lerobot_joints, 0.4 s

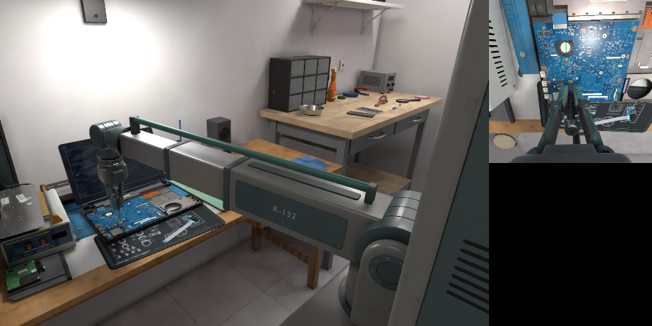R joints -12 92 156 157 0 -89 -169, 816 161 86, 5 0 -100, 1 -100 0, 10. Torso joints 543. Base. Camera -76 458 576, 67 -63 -38, -68 -73 1
{"j1.pos": -11.9, "j2.pos": 92.1, "j3.pos": 156.5, "j4.pos": 156.5, "j5.pos": -0.4, "j6.pos": -89.3, "j7.pos": -168.7, "grip.pos": 10, "t1.pos": 543.2, "forward.pos": 0.0, "left.pos": 0.0, "turn_left.pos": 0.0}

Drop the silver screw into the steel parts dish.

{"j1.pos": -12.6, "j2.pos": 92.4, "j3.pos": 156.1, "j4.pos": 156.2, "j5.pos": -1.8, "j6.pos": -89.4, "j7.pos": -168.3, "grip.pos": 0, "t1.pos": 542.8, "forward.pos": 0.0, "left.pos": 0.0, "turn_left.pos": 0.0}
